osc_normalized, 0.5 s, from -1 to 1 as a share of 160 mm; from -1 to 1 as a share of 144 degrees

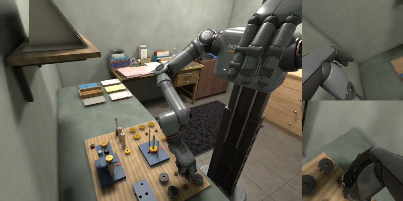R 512 27 95, 1 0 -100, 9 100 0, 38, tips 17 19 124, 26 73 124, 6 74 124, -13 42 57. L 580 182 586, -1 0 -100, -100 -1 1, 96, tips 17 13 122, 29 -106 123, 6 -107 125, -18 -107 121. Base. Camera 918 281 674, -57 -66 -48, -76 65 1

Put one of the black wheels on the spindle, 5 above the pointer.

[-0.038, -0.483, 0.262, 0.003, 0.002, -0.250, 0.51, 0.000, 0.000, 0.000, 0.000, 0.000, 0.000, 0.000, 0.000, 0.000, 0.000, 0.000, 0.000, 0.000, 0.000, 0.000, 0.000, 0.000, 0.000, -1.00, 0.000, 0.000, 0.000, 0.000, 0.000, 0.000, 0.000, 0.000, 0.000, 0.000, 0.000, 0.000, 0.000, 0.000, 0.000]
